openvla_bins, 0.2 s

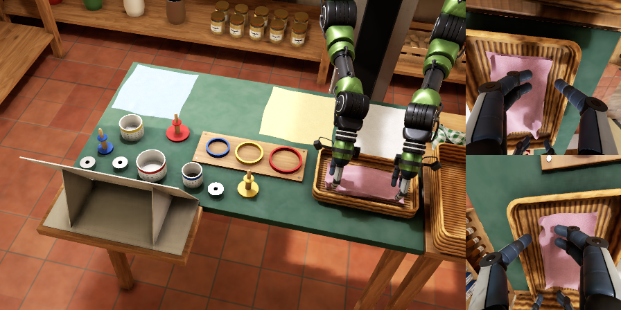R 310 69 1423, -3 72 70, 22 -67 70, 35, tips 0 -27 146, 12 25 146, -12 25 146. L 492 103 1398, -4 72 70, -22 67 -70, 35, tips 0 27 146, 12 -25 146, -12 -25 146. Base. Camera 1187, 1 -65 -76

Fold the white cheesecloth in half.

129 121 121 128 128 128 71 128 128 128 128 128 128 128 128 128 129 121 121 128 128 128 70 128 128 128 128 128 128 128 128 128 128 128 128
